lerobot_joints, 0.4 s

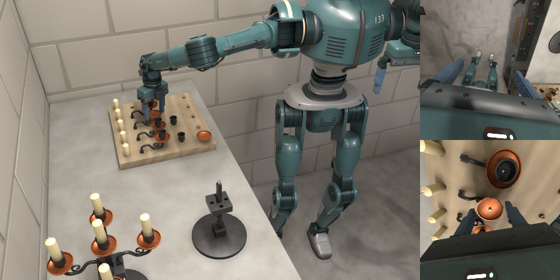R joints 99 55 109 94 90 63 -10, 2 -669 946, 2 -6 -100, -66 75 -6, 65. L joints 117 12 -89 85 -64 99 -105, 417 -4 1257, 0 0 -100, 0 -100 0, 110. Torso joints 493. Base. Camera 1214 -563 1780, -77 7 -63, 10 99 -2
{"right_j1.pos": 99.1, "right_j2.pos": 55.0, "right_j3.pos": 109.0, "right_j4.pos": 93.7, "right_j5.pos": 89.8, "right_j6.pos": 62.8, "right_j7.pos": -9.6, "right_grip.pos": 59, "left_j1.pos": 117.2, "left_j2.pos": 12.5, "left_j3.pos": -88.6, "left_j4.pos": 85.0, "left_j5.pos": -63.9, "left_j6.pos": 99.1, "left_j7.pos": -105.0, "left_grip.pos": 100, "t1.pos": 492.8, "forward.pos": 0.0, "left.pos": 0.0, "turn_left.pos": 0.0}

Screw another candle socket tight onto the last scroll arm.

{"right_j1.pos": 99.8, "right_j2.pos": 54.2, "right_j3.pos": 107.0, "right_j4.pos": 94.7, "right_j5.pos": 89.7, "right_j6.pos": 64.2, "right_j7.pos": -9.7, "right_grip.pos": 60, "left_j1.pos": 117.2, "left_j2.pos": 12.5, "left_j3.pos": -88.6, "left_j4.pos": 85.0, "left_j5.pos": -63.9, "left_j6.pos": 99.1, "left_j7.pos": -105.0, "left_grip.pos": 100, "t1.pos": 492.8, "forward.pos": 0.0, "left.pos": 0.0, "turn_left.pos": 0.0}
